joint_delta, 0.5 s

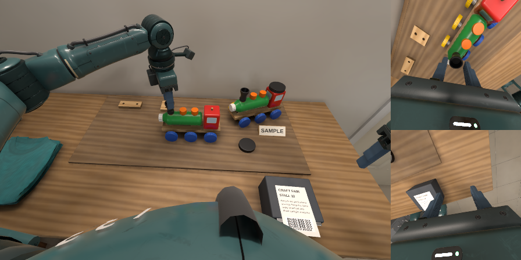R joints 63 77 -56 119 88 -99 40, 372 -350 190, 1 0 -100, 1 -100 0, 67. L joints 80 34 -78 83 81 -95 -12, 535 179 158, 2 -1 -100, -86 -50 -1, 38. Torso joints 403. Base. Head 10 49. Camera 106 14 528, 65 12 -75, 18 -98 0

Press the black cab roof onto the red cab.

R496516502503505505489500 L527360479459510488601500 B500500500 E499500
